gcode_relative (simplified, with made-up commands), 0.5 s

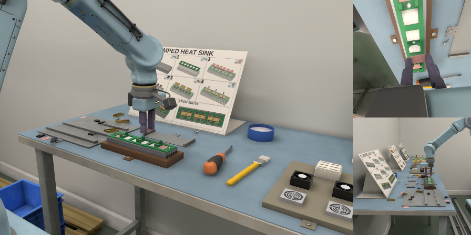R 450 -148 76, 1 1 -100, 100 6 1, 25. Base. Camera -156 -639 335, 81 52 -28, 54 -84 2

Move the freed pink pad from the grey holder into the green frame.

G91 G1 X-6.4 Y-21.8 Z-15.8 A-0.5 B0.0 C-3.7 S21.4
